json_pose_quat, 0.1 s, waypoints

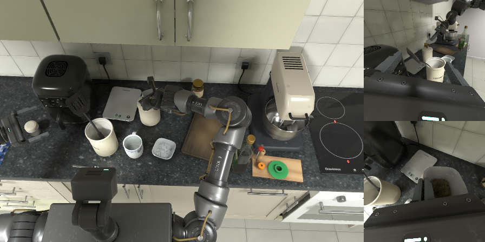R 658 -51 237, 59 44 -68, 62 -78 5, 4. L 492 352 298, 51 -86 -7, -83 -47 -30, 110. Base. Camera -113 -193 1223, 55 -2 -84, -1 -100 2
{"right": {"position": [0.658, -0.051, 0.237], "rotation": [0.113, -0.861, -0.312, -0.386], "gripper": 0.004}, "left": {"position": [0.492, 0.352, 0.298], "rotation": [0.243, 0.572, -0.456, 0.637], "gripper": 0.110}, "base": [0.000, 0.000, 0.000]}

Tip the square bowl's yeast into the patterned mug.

{"right": {"position": [0.589, -0.008, 0.237], "rotation": [0.110, -0.895, -0.274, -0.334], "gripper": 0.000}, "left": {"position": [0.492, 0.351, 0.298]}}
